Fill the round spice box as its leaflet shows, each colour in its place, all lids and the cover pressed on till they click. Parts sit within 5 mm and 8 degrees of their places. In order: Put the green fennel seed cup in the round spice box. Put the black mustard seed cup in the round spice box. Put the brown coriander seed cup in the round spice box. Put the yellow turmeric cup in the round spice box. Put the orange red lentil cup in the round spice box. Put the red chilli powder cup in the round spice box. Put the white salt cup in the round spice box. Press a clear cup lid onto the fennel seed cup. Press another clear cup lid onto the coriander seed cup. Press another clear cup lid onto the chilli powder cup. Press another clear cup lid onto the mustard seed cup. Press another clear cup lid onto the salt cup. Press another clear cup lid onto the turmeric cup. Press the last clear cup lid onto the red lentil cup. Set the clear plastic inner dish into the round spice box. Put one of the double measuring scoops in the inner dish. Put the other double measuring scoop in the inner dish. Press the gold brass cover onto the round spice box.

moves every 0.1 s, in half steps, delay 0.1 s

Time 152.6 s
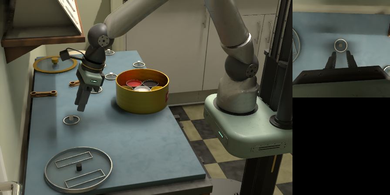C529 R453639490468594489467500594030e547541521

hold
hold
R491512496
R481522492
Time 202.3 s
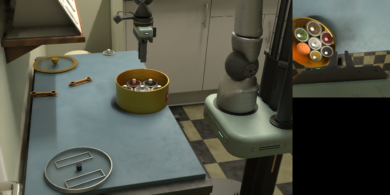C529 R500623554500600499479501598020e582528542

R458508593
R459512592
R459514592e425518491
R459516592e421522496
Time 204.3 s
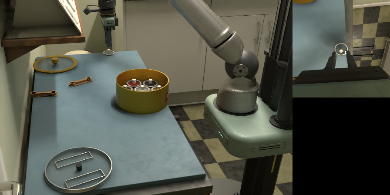C529 R466640631500600500479500598029e525559566

R500502500
R500512500
R500522500
R500528500
R500526500
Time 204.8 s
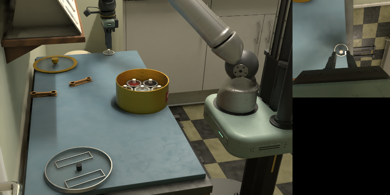C529 R466643631500600500479500598029e524560566

R500522500
R500516500
R500510500
hold
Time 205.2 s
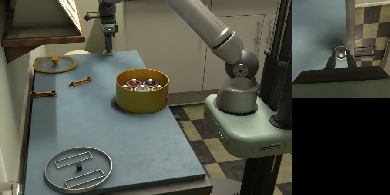C529 R466647631500600500479500598029e524561567

R500502500
R500500500500500500470
hold
hold
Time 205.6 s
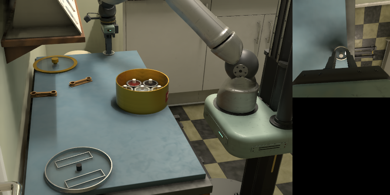C529 R466648631500600500479500598011e524561567

hold
hold
hold
R504486484e503488482
R510472462
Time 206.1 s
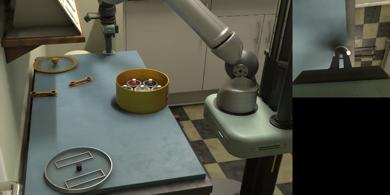C529 R466646629500600500479500598011e524560565

R519462435
R528460418500498500500
R531458407500494500500
R532462406499492498500
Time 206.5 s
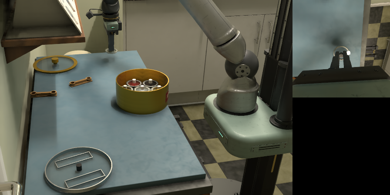C529 R472638612499600500477500597011e534548553

R536466404499492498500
R536468404499492498500
R538468403499492498500
R538472403499490498500
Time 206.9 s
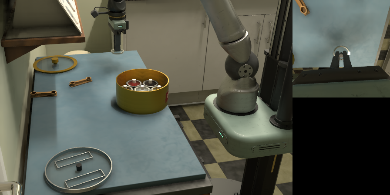C529 R480630591499600500471500596011e549537543

R537474401499490498500
R537478401499490498500
R537480401500490500500
R539482402500492500500
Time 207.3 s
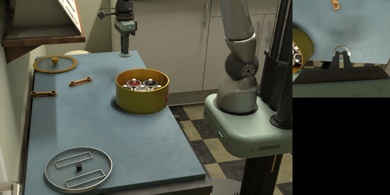C529 R488625568499600500464500593011e567531540

R538484400499492498500
R538488400499490498500
R538492400500490500500
R538496400500492500500
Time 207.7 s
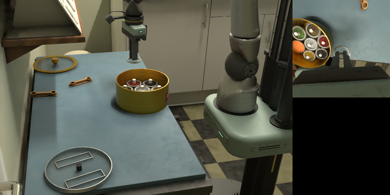C529 R497623546499600500457499590011e580529540

R536502400499494498500
R536508400
R534516401
R531524404
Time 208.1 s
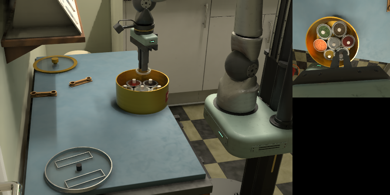C529 R505624524500600500455500589011e586528541

R526530419
R519530438
R511528463
R504524484
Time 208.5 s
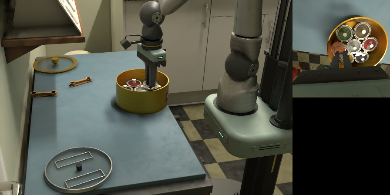C529 R510631510500600500455500589011e583528538

R501514495
hold
hold
R502508499
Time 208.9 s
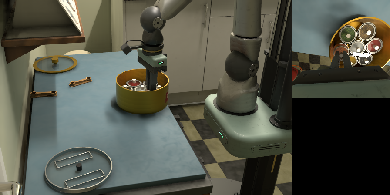C529 R510633509500600500455500589011e582528537

R501516497
R499516498
R499512498
R500512500
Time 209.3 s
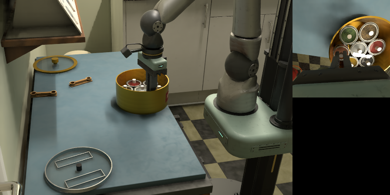C529 R510636508500600500455500589011e581529536

R500514500
R500514500
R500512500
R500510500
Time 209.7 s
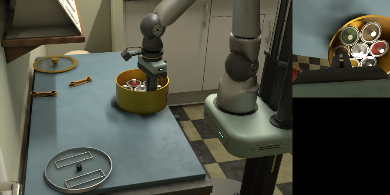C529 R510638508500600500455500589011e580529535

hold
R500506500
R500498500
R500492500
R500486500
hold
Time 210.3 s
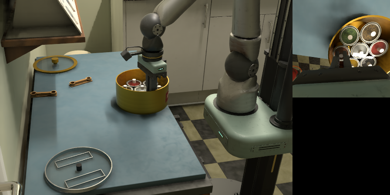C529 R510637508500600500455500589011e581529536

hold
hold
R500504500
R500508500
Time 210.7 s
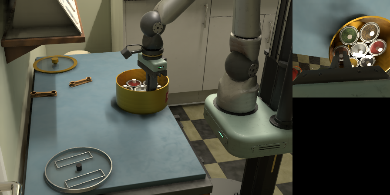C529 R510637508500600500455500589011e580529536

R500508500
R500506500500498500515
R500502500500498500510
hold
